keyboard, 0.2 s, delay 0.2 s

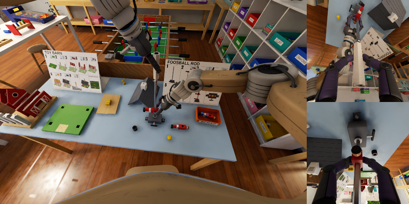R 12 554 364, -50 86 11, -22 0 -98, 17, tips 0 -18 145, 0 15 146. L 9 254 362, 43 88 19, -41 0 91, 15, tips 0 17 146, 0 -15 146. Base. Head -3 52. Camera 679, 0 79 61, 100 0 0

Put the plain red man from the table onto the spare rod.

R> f15 x15 thumb 0 -2 1 index 0 4 2 L> x15
